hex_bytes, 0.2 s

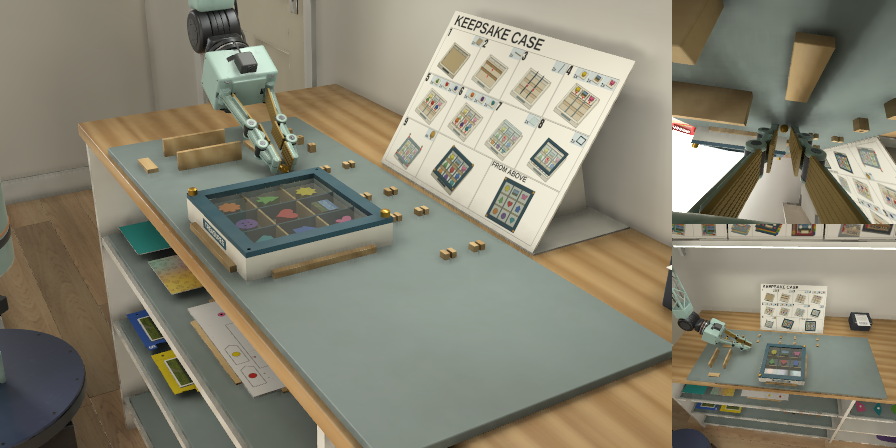R -100 509 1367, 42 50 -76, 88 0 48, 21. Base. Camera 546, 0 43 91, 100 0 0

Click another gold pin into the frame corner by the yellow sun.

8008008007F8804806FF4800800800
